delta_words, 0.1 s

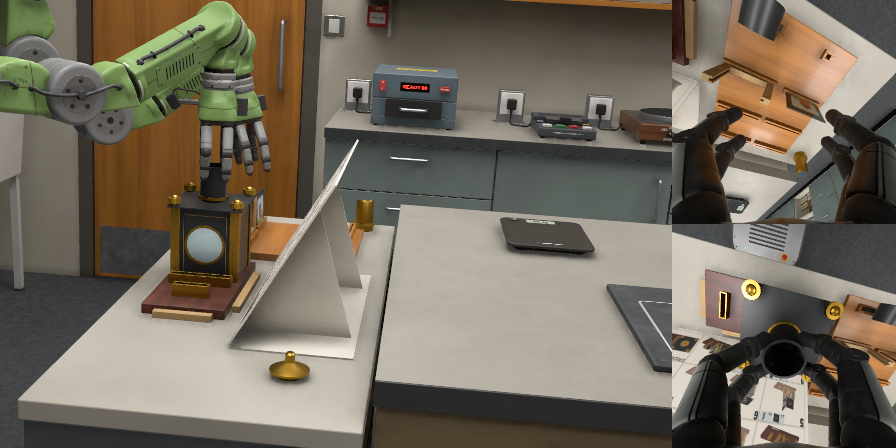R -199 339 1648, -2 100 0, -16 0 99, 28, tips 19 -21 146, 18 22 145, -18 21 146, -18 -21 146. L -156 372 1927, 19 98 6, -30 0 96, 93, tips 18 54 147, 18 -54 146, -18 -54 147, -18 54 147. Base. Camera 543, 1 25 97, 100 -6 0

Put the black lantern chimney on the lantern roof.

R down 5 tipaway 0 close 15t498521491i502469486m502469485r502530486 L right 0 open 1t500500500i500500500m500500500r500500500 B500500500
